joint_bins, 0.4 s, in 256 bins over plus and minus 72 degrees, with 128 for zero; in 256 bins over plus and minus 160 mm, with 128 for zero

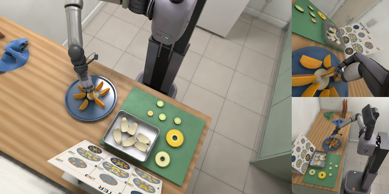R joints 110 76 46 109 -70 -24 -32, 471 -212 87, 9 9 -99, 68 72 12, 0, tips 10 34 103, 15 42 104, 5 37 56, -8 35 50. Torso joints 827. Base. Camera 800 160 1016, -42 -11 -90, -44 89 10

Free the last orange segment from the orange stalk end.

131 125 126 128 123 123 136 0 128 128 128 128 128 128 128 128 128 128 127 129 128 128 128 128
